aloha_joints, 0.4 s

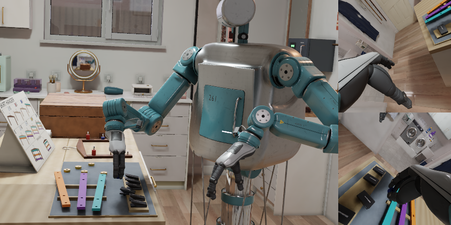R joints 36 13 -30 90 44 -78 -26, 502 -71 96, 0 0 -100, 53 85 0, 9, tips 15 35 124, 24 59 125, 7 59 125. L joints 3 57 -17 135 28 -76 46, 380 291 125, 0 0 -100, -100 0 0, 96, tips 15 12 123, 21 -106 124, 4 -106 125. Torso joints 410. Base. Camera 1305 1147 530, -63 -76 -15, -78 63 5
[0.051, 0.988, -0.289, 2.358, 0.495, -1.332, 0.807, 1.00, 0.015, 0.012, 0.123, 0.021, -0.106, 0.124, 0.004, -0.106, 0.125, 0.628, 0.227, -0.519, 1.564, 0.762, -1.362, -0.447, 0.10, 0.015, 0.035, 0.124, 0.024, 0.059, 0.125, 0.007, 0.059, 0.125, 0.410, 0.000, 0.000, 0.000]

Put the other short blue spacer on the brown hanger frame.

[0.050, 0.988, -0.289, 2.357, 0.495, -1.332, 0.807, 1.00, 0.015, 0.012, 0.123, 0.021, -0.106, 0.124, 0.004, -0.106, 0.125, 0.479, 0.399, -0.374, 1.779, 0.753, -1.382, -0.297, 0.00, 0.016, 0.044, 0.121, 0.023, 0.054, 0.124, 0.006, 0.056, 0.123, 0.410, 0.000, 0.000, 0.000]
